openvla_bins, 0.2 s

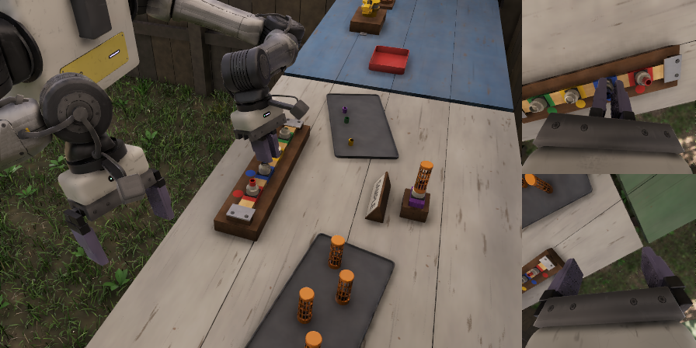R -172 73 583, 23 87 44, -66 47 -58, 94. L 13 -41 896, 23 87 42, -70 45 -55, 11. Camera 628, 0 -78 -63

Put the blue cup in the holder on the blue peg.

128 128 128 128 128 128 255 128 130 131 128 128 128 25
